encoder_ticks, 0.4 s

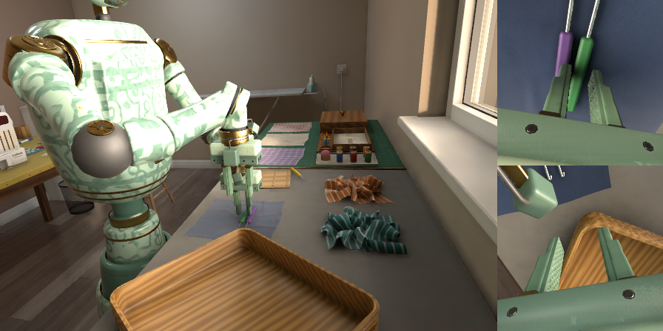R joints 64 31 -71 105 107 -122 20, 433 -126 150, 0 0 -100, 100 -1 0, 39. L joints 35 5 -56 88 72 -126 11, 392 11 24, 0 0 -100, -100 0 0, 20. Torso joints 368. Base. Camera 670 -792 454, -28 90 -33, 96 27 -8
2777,2403,1245,3244,3264,658,2280,39,2449,2104,1412,3051,2866,614,2176,20,368,0,0,2048

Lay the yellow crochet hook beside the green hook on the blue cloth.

2776,2403,1245,3244,3264,658,2280,39,2467,2104,1426,3103,2957,502,2279,20,368,0,0,2048
